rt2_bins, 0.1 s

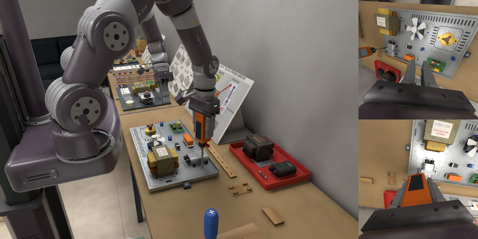R 415 -53 151, -1 0 -100, -34 94 1, 46. L 361 223 164, 0 -42 -91, 0 91 -42, 19. Base. Camera 119 -731 568, 27 85 -45, 95 -31 -3

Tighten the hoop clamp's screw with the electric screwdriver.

0 128 128 128 128 128 128 157 128 128 128 128 128 128 203 128 128 128
